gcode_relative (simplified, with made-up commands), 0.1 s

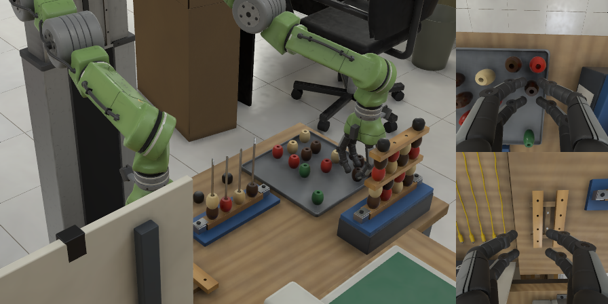R 554 -271 127, 0 0 -100, -1 100 0, 46, tips 18 -31 146, 18 31 147, -18 31 147, -18 -31 147. L 570 318 39, 0 0 -100, 100 1 0, 15, tips 19 15 147, 18 -16 147, -18 -16 147, -18 15 147. Base. Camera 1361 -853 1019, -60 57 -57, 67 74 3

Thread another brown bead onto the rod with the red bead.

T2 G91 G1 X0.4 Y0.3 Z-4.0 A0.0 B0.0 C0.0 S6.8
T2 M100 (thumb) 0.0 -2.6 0.0
T2 M100 (index) 0.0 2.3 0.0
T2 M100 (middle) 0.0 2.3 0.1
T2 M100 (ring) 0.0 -2.8 0.1
